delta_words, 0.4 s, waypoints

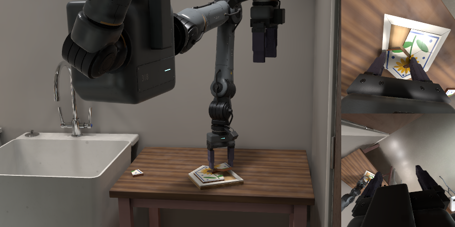R 232 167 1353, 0 100 0, -43 0 -90, 94. L 166 642 1923, 0 100 0, -96 0 -28, 66. Base. Camera 1496, -1 22 97, 100 4 0

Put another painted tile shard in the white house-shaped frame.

R down 1 L down 2 close 9
